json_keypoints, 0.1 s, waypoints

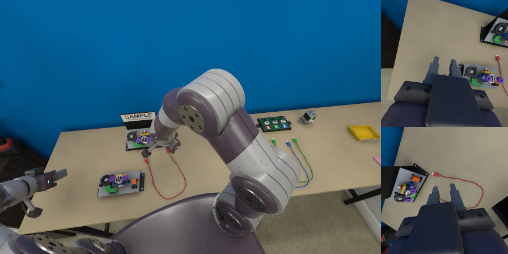R 388 -81 151, 26 -12 -96, -84 -51 -16, 29. L 430 362 152, 60 -20 -78, -26 -97 5, 29. Base. Camera 11 -26 773, 57 -22 -79, -37 -93 0
{"right": {"points": [356.4, -66.3, 265.4, 408.5, -68.3, 154.5, 366.9, -93.7, 146.5]}, "left": {"points": [358.3, 385.1, 244.8, 423.9, 337.8, 152.8, 436.6, 385.4, 150.6]}, "base": [0.0, 0.0, 0.000]}

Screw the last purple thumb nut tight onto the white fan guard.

{"right": {"points": [363.2, -148.0, 258.8, 422.5, -171.0, 154.1, 380.1, -195.1, 146.9]}, "left": {"points": [358.6, 383.9, 246.1, 423.6, 337.0, 153.5, 436.3, 384.5, 151.4]}, "base": [0.0, -0.1, 0.000]}
